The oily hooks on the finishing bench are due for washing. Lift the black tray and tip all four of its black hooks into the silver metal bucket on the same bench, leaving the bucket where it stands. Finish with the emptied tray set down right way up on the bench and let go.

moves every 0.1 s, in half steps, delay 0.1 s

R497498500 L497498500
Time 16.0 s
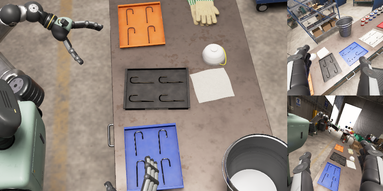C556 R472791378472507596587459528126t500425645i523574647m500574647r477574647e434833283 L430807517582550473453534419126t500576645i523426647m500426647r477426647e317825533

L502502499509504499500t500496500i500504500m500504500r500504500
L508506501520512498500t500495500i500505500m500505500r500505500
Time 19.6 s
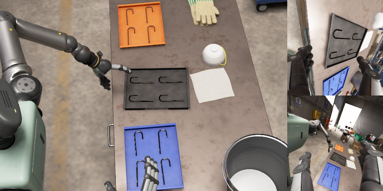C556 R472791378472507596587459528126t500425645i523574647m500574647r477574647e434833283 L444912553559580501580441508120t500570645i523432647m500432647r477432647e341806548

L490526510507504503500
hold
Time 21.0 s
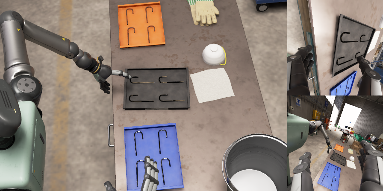C556 R472791378472507596587459528126t500425645i523574647m500574647r477574647e434833283 L443923554558581503581442504120t500570645i523432647m500432647r477432647e347808550

L500562497
L498552497
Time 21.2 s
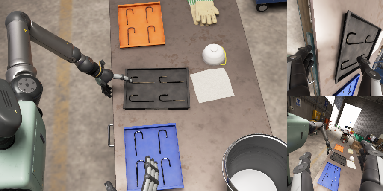C556 R472791378472507596587459528126t500425645i523574647m500574647r477574647e434833283 L444931554558581503581442504120t500570645i523432647m500432647r477432647e353811552

L498540497
L496530498
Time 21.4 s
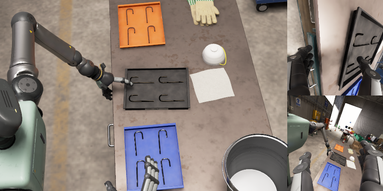C556 R472791378472507596587459528126t500425645i523574647m500574647r477574647e434833283 L444936553558581503581442504120t500570645i523432647m500432647r477432647e358813553

L484516499
L469504498
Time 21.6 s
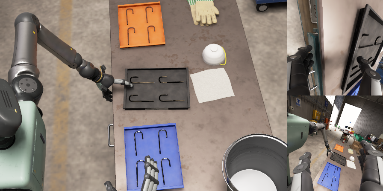C556 R472791378472507596587459528126t500425645i523574647m500574647r477574647e434833283 L443939553558581503581442504120t500570645i523432647m500432647r477432647e361815554

L455498495
L447498494
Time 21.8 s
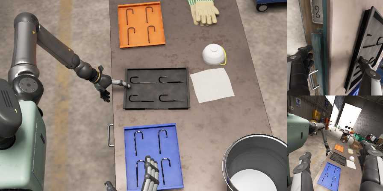C556 R472791378472507596587459528126t500425645i523574647m500574647r477574647e434833283 L440939553558581503581442504120t500570645i523432647m500432647r477432647e360814554

L434500493
L427500494t500499500e479478495
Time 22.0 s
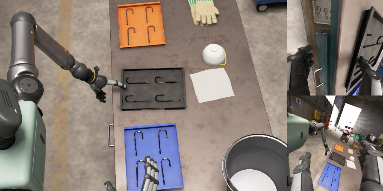C556 R472791378472507596587459528126t500425645i523574647m500574647r477574647e434833283 L434940553558581503581442505121t500571645i523432647m500432647r477432647e358813553

L419500494t500498500e485478496
L418500495e490476497
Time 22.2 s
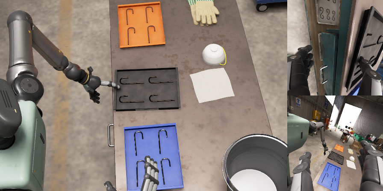C556 R472791378472507596587459528126t500425645i523574647m500574647r477574647e434833283 L426939552558581503581442505121t500571645i523432647m500432647r477432647e355811553

L417500493t500498501e499480498
L419500494t500498501e504486499
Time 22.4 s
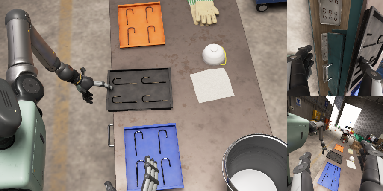C556 R472791378472507596587459528126t500425645i523574647m500574647r477574647e434833283 L417940552558581503581442505121t500570644i523432647m500432647r477432647e354808552

L428498495t500498501e508488501
L438498495e514494502
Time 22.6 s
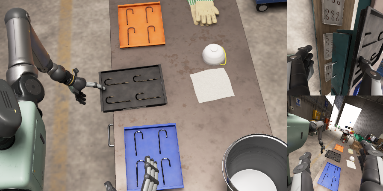C556 R472791378472507596587459528126t500425645i523574647m500574647r477574647e434834283 L408940551558581503581442505120t500570645i523432647m500432647r477432647e354806552

L450500496502502499500e518498504
L459500495500502500500e514504502
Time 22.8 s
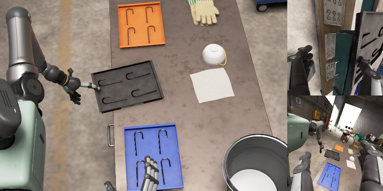C556 R472791378472507596587459528126t500425645i523574647m500574647r477574647e434833283 L402939551558581503581442505120t500570645i523432647m500432647r477432647e356805552

L484492499
L506486498
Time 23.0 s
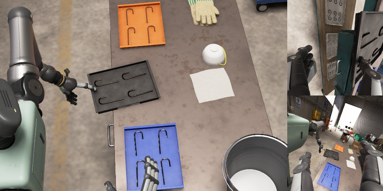C556 R472791378472507596587459528126t500425645i523574647m500574647r477574647e434833283 L398939550558581503581442504121t500570645i523432647m500432647r477432647e357805553

L510486500
L504494499t500499500
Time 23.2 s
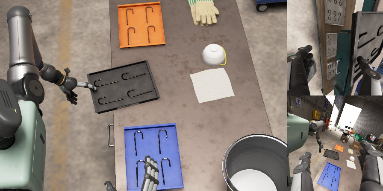C556 R472791378472507596587459528126t500425645i523574647m500574647r477574647e434833283 L400938550558581503581442504119t500569645i523432647m500432647r477432647e357804552

Lt500501500
L499498498t500501500
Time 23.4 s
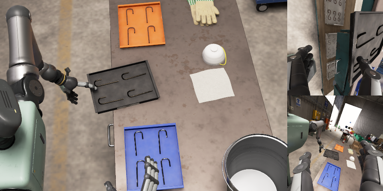C556 R472791378472507596587459528126t500425645i523574647m500574647r477574647e434833283 L400937550558581503581442504119t500569645i523432647m500432647r477432647e356803552

L502498499500500497500t500499500i500502500m500502500r500501500
L513498498502496486500t500495500i500505500m500505500r500505500
L526498499505494472500t500491500i500508500m500508500r500508500e531554510
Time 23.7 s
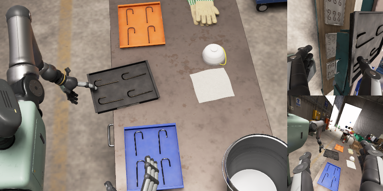C556 R472791378472507596587459528126t500425645i523574647m500574647r477574647e434833283 L400937550559581503581441504119t500570645i523433647m500433647r477432647e356804552

L532496500507494465500t500489500i500510500m500510500r500510500e543572511
L530496498506494464500t500491500i500511500m500511500r500511500
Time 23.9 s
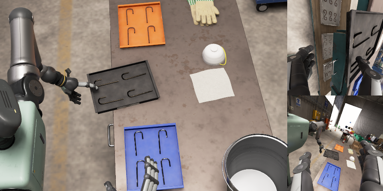C556 R472791378472507596587459528126t500425645i523574647m500574647r477574647e434833283 L403937550566575506575434505110t500565645i523437647m500437647r477437647e359809553

L532496497506494464500t500493500i500511500m500511500r500511500
L532496497506494467500t500495500i500511500m500511500r500512500
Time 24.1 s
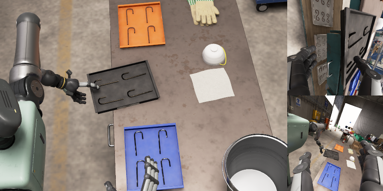C556 R472791378472507596587459528126t500425645i523574647m500574647r477574647e434833283 L407937551575565509565424505098t500559645i523444647m500444647r477443647e364817554

L525498497503494473500t500494500i500511500m500511500r500512500
L515498497502496482500t500493499i500512500m500512500r500512500e504544492
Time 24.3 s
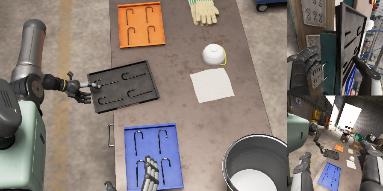C556 R472791378472507596587459528126t500425645i523574647m500574647r477574647e434833283 L410936551581558511558418505090t500557646i523449647m500449647r477448647e367826553

L512498496502496486500t500492499i500512500m500512500r500511500e493530493
L511500495503498488500t500491500i500512500m500512500r500511500e487528492
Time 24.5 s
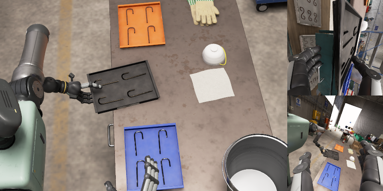C556 R472791378472507596587459528126t500425645i523574647m500574647r477574647e434833283 L413936551586549513549413505078t500553645i523457647m500457647r477457647e368831552

L512498496502498486500t500490500i500512500m500512500r500512500e477524492
L512498499502496486500t500490500i500512500m500512500r500512500e469524490
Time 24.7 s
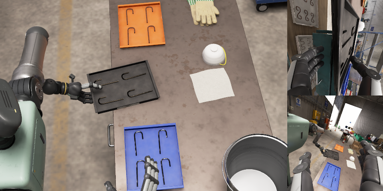C556 R472791378472507596587459528126t500425645i523574647m500574647r477574647e434833283 L414936550588545515545411505067t500548645i523464647m500464647r477464647e366834552

L514496500503496483500t500490500i500512500m500512500r500512500e461530486
L520496498502496479500t500490500i500511500m500511500r500511500e457536481
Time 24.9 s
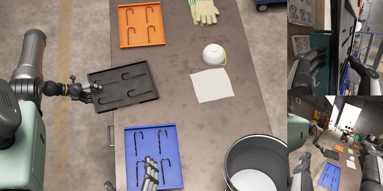C556 R472791378472507596587459528126t500425645i523574647m500574647r477574647e434833283 L416936550590541516540409505055t500543645i523471647m500471647r477471647e363837551

L522496499504496478500t500489500i500506500m500506500r500506500e454544477
L527496500505494472500t500488500i500504500m500504500r500505500e451558466
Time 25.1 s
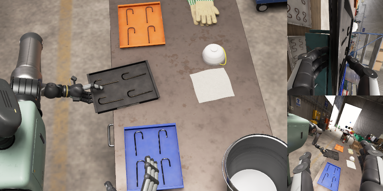C556 R472791378472507596587459528126t500425645i523574647m500574647r477574647e434833283 L418935550592534518533406505042t500538645i523478647m500478647r477477647e358841549

L530496501504492468500t500488500i500502500m500502500e451570456
L529496499505494469500t500491500i500501500m500501500r500501500e461572452
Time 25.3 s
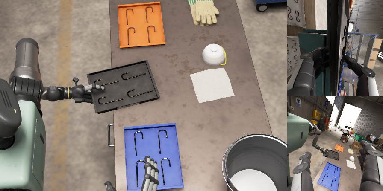C556 R472791378472507596587459528126t500425645i523574647m500574647r477574647e434833283 L421935550595524520524403503034t500532645i523480647m500480647r477480647e353846545

L524498500506494474500t500491497i500506498m500506498r500505498e472564454
L522498499504494478500t500498500i500501500m500501500r500501500e480554458
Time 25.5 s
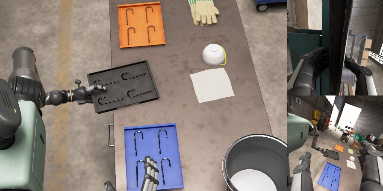C556 R472791378472507596587459528126t500425645i523574647m500574647r477574647e434833283 L423934551596515522515401503028t500527645i523481647m500481647r477482647e349854540

L514498500501496484500t500497500e488540469
L507498500501498492500t500495499i500501500m500501500r500502500
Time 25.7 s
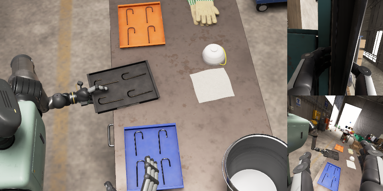C556 R472791378472507596587459528126t500425645i523574647m500574647r477574647e434833283 L426934551597504525504400500020t500522644i523484646m500484646r477484646e346861535

L502498499t500486495i500507498m500507498r500507498
Lt500499500i500499500m500499500r500499500
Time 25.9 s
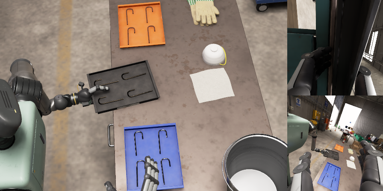C556 R472791378472507596587459528126t500425645i523574647m500574647r477574647e434833283 L427934551597500526500400500020t500521645i523483647m500483647r477483647e346863533

hold
hold
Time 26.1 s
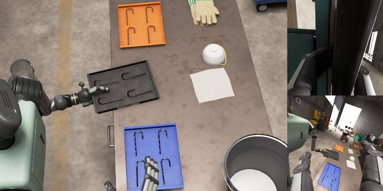C556 R472791378472507596587459528126t500425645i523574647m500574647r477574647e434833283 L428934551597500526500400500010t500514642i523487646m500487646r477487646e346863533

hold
L497500500t500501501
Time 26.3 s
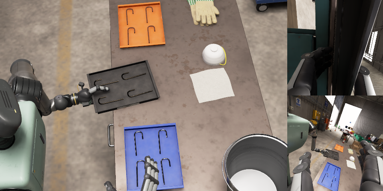C556 R472791378472507596587459528126t500425645i523574647m500574647r477574647e434833283 L428934551597500526500400500018t500518644i523483646m500483646r477483646e346863533

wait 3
Lt500497500i500503500m500503500r500504500
Lt500495500i500505500m500505500r500505500
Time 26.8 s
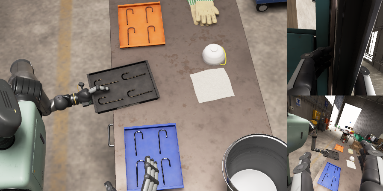C556 R472791378472507596587459528126t500425645i523574647m500574647r477574647e434833283 L427934551597500526500400500019t500519645i523483646m500483646r477483646e346863533

Lt500495500
Lt500495500i500505500m500505500r500505500
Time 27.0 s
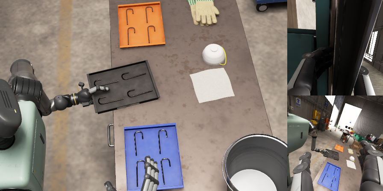C556 R472791378472507596587459528126t500425645i523574647m500574647r477574647e434833283 L427934551597500526500400500014t500517645i523486647m500486647r477486647e346863533

Lt500495500i500505500m500505500r500505500
Lt500495500i500505500m500505500r500505500
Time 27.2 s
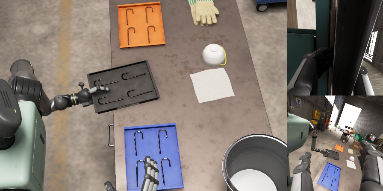C556 R472791378472507596587459528126t500425645i523574647m500574647r477574647e434833283 L427934551597500526500400500009t500514645i523488647m500488647r477488647e346863533

Lt500495500i500505500m500505500r500505500
Lt500495500i500500499m500500499r500501500
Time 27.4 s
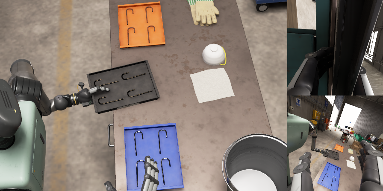C556 R472791378472507596587459528126t500425645i523574647m500574647r477574647e434833283 L427934551597500526500400500004t500511645i523490647m500490647r477490647e346863533

Lt500495500i500499500m500499500
Lt500493497i500506498m500505498r500505498
Lt500482490i500514495m500513495r500513494
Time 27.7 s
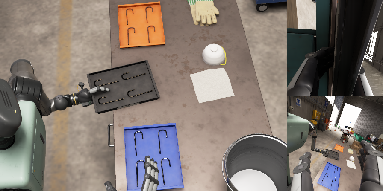C556 R472791378472507596587459528126t500425645i523574647m500574647r477574647e434833283 L427934551597500526500400500002t500510645i523490647m500490647r477491647e346863533

Lt500473481i500520491m500520491r500520490
Lt500471480i500520491m500519491
Lm500519491r500519491
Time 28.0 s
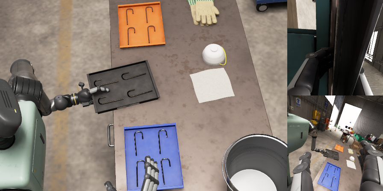C556 R472791378472507596587459528126t500425645i523574647m500574647r477574647e434833283 L427934551597500526500400500000t500507644i523491647m500492646r477492646e346863533

hold
Li500519491
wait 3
L497496500
hold
hold
L499494498
L503482493500502497500
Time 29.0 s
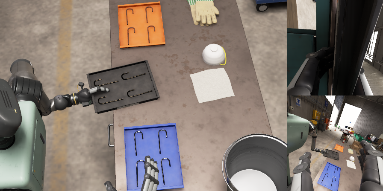C556 R472791378472507596587459528126t500425645i523574647m500574647r477574647e434833283 L427934551597500526500400500000t500507644i523492647m500492646r477492646e346863533

L507468490501502494500e491488504
L511454485503502490500e482484503
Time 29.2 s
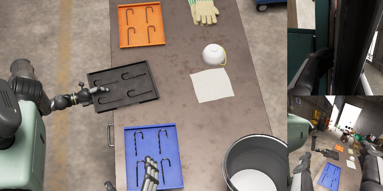C556 R472791378472507596587459528126t500425645i523574647m500574647r477574647e434833283 L428933550597500526500400500000t500507644i523492647m500492646r477492646e346862534

L514444478503502488500e478482503
L519434472503504488500e480478507
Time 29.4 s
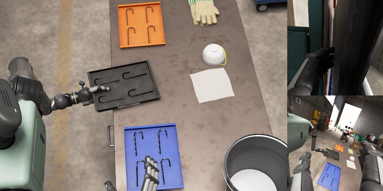C556 R472791378472507596587459528126t500425645i523574647m500574647r477574647e434833283 L429928549597497525497400499000t500507644i523491647m500492646r477492646e344860534

L529426465502506489500e481472508
L537422456502508489500e481470508
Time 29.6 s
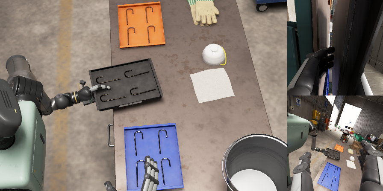C556 R472791378472507596587459528126t500425645i523574647m500574647r477574647e434833283 L431922546597493524494400498000t500507644i523491647m500492646r477492647e341857535

L543422447503510490500e480474507
L549424441503510493500e486476508
